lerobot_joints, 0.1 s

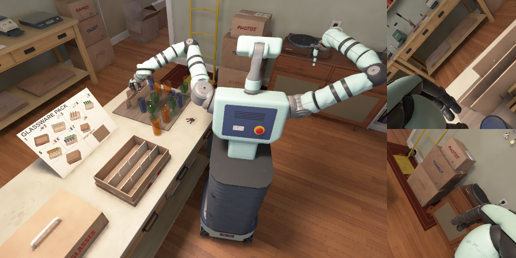R joints 40 133 -6 115 140 -71 49, 430 -348 1154, 0 0 -100, 100 0 0, 81, tips 13 -10 103, 18 89 104, 3 90 105. L joints 122 40 110 115 -55 -59 -52, 268 662 966, 1 1 -100, -26 -96 -1, 14, tips 13 -26 104, 18 -53 106, 3 -52 105. Torso joints 180. Base. Camera -794 130 1768, 69 11 -71, 15 -99 -1
{"right_j1.pos": 39.7, "right_j2.pos": 133.5, "right_j3.pos": -6.4, "right_j4.pos": 114.6, "right_j5.pos": 140.0, "right_j6.pos": -71.3, "right_j7.pos": 48.7, "right_grip.pos": 100, "right_thumb_x.pos": 12.6, "right_thumb_y.pos": -10.4, "right_thumb_z.pos": 103.3, "right_index_x.pos": 17.8, "right_index_y.pos": 89.0, "right_index_z.pos": 104.3, "right_middle_x.pos": 3.4, "right_middle_y.pos": 89.6, "right_middle_z.pos": 105.3, "left_j1.pos": 121.5, "left_j2.pos": 40.0, "left_j3.pos": 110.2, "left_j4.pos": 114.9, "left_j5.pos": -55.0, "left_j6.pos": -59.2, "left_j7.pos": -52.2, "left_grip.pos": 17, "left_thumb_x.pos": 12.7, "left_thumb_y.pos": -26.0, "left_thumb_z.pos": 104.5, "left_index_x.pos": 17.8, "left_index_y.pos": -52.9, "left_index_z.pos": 105.6, "left_middle_x.pos": 3.4, "left_middle_y.pos": -52.4, "left_middle_z.pos": 105.2, "t1.pos": 179.7, "forward.pos": 0.0, "left.pos": 0.0, "turn_left.pos": 0.0}

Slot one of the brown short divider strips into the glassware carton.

{"right_j1.pos": 39.7, "right_j2.pos": 133.5, "right_j3.pos": -6.3, "right_j4.pos": 114.7, "right_j5.pos": 140.0, "right_j6.pos": -71.3, "right_j7.pos": 48.7, "right_grip.pos": 100, "right_thumb_x.pos": 12.6, "right_thumb_y.pos": -10.3, "right_thumb_z.pos": 103.3, "right_index_x.pos": 17.8, "right_index_y.pos": 89.0, "right_index_z.pos": 104.3, "right_middle_x.pos": 3.4, "right_middle_y.pos": 89.6, "right_middle_z.pos": 105.3, "left_j1.pos": 117.7, "left_j2.pos": 38.8, "left_j3.pos": 115.1, "left_j4.pos": 107.2, "left_j5.pos": -57.2, "left_j6.pos": -54.5, "left_j7.pos": -44.8, "left_grip.pos": 17, "left_thumb_x.pos": 12.7, "left_thumb_y.pos": -26.1, "left_thumb_z.pos": 104.5, "left_index_x.pos": 17.8, "left_index_y.pos": -53.4, "left_index_z.pos": 105.7, "left_middle_x.pos": 3.4, "left_middle_y.pos": -52.5, "left_middle_z.pos": 105.2, "t1.pos": 179.7, "forward.pos": 0.1, "left.pos": 0.0, "turn_left.pos": 0.0}
